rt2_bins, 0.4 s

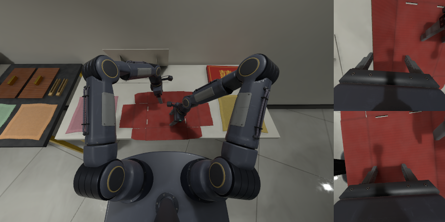R 417 -29 18, 0 43 -90, 100 1 0, 69. L 570 39 60, -5 -17 -98, -100 1 5, 91. Base. Head 0 60. Camera 39 -1 775, 50 0 -87, 0 -100 0

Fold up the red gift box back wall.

0 128 128 128 128 128 128 94 115 128 139 128 128 128 46 128 128 128 128 128
